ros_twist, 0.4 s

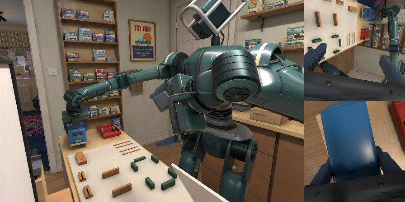R 540 -458 69, -11 -45 -89, -97 24 -1, 78. L 507 136 261, -3 -85 -52, -28 -49 82, 110. Base. Camera 773 432 390, -63 -75 -21, -76 64 -2

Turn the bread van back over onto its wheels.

right_twist: {linear: {x: 0.001, y: 0.000, z: -0.008}, angular: {x: 0.00, y: 0.00, z: 0.00}}
right_gripper: {position: 0.068}
left_twist: {linear: {x: 0.000, y: 0.000, z: 0.000}, angular: {x: 0.00, y: 0.00, z: 0.00}}
left_gripper: {position: 0.110}
cmd_vel: {linear: {x: 0.000, y: 0.000}, angular: {z: 0.000}}
